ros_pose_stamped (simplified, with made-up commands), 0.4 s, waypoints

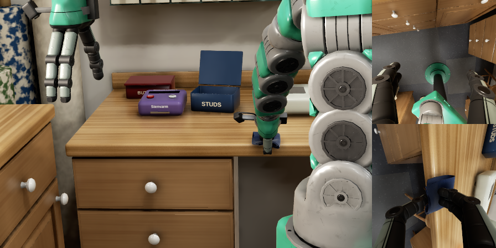R 639 -29 10, 56 -35 -75, 63 -40 66, 14, tips 0 -15 143, 12 15 145, -12 16 145. L 335 536 310, 0 0 -100, 75 -67 0, 126, tips 0 75 145, 12 -74 147, -12 -74 147. Camera -598 789 530, 86 -41 -30, -44 -90 -4
right_pose: {position: {x: 0.6388, y: -0.0291, z: 0.0102}, orientation: {x: 0.819, y: 0.451, z: 0.173, w: 0.309}}
right_gripper: {position: 0.0137}
right_thumb: {thumb_x: 0.0000, thumb_y: -0.0151, thumb_z: 0.1428}
right_index: {index_x: 0.0115, index_y: 0.0151, index_z: 0.1449}
right_middle: {middle_x: -0.0115, middle_y: 0.0164, middle_z: 0.1450}
left_pose: {position: {x: 0.3352, y: 0.5360, z: 0.3101}, orientation: {x: -0.913, y: -0.409, z: 0.001, w: 0.001}}
left_gripper: {position: 0.1261}
left_thumb: {thumb_x: 0.0000, thumb_y: 0.0751, thumb_z: 0.1454}
left_index: {index_x: 0.0115, index_y: -0.0741, index_z: 0.1465}
left_middle: {middle_x: -0.0115, middle_y: -0.0741, middle_z: 0.1465}

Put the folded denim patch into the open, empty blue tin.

right_pose: {position: {x: 0.6418, y: -0.0311, z: 0.0172}, orientation: {x: 0.819, y: 0.452, z: 0.172, w: 0.310}}
right_gripper: {position: 0.0045}
right_thumb: {thumb_x: 0.0000, thumb_y: -0.0110, thumb_z: 0.1428}
right_index: {index_x: 0.0115, index_y: 0.0109, index_z: 0.1448}
right_middle: {middle_x: -0.0115, middle_y: 0.0122, middle_z: 0.1448}
left_pose: {position: {x: 0.3353, y: 0.5358, z: 0.3101}, orientation: {x: -0.913, y: -0.409, z: 0.001, w: 0.001}}
